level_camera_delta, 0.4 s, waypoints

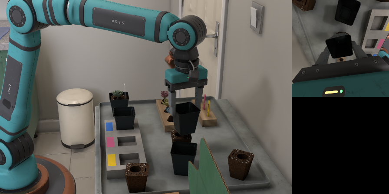R 110 496 1027, 1 100 0, -94 1 -35, 69. Camera 651, 0 41 91, 100 1 0

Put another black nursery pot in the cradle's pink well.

R341519522500526500499
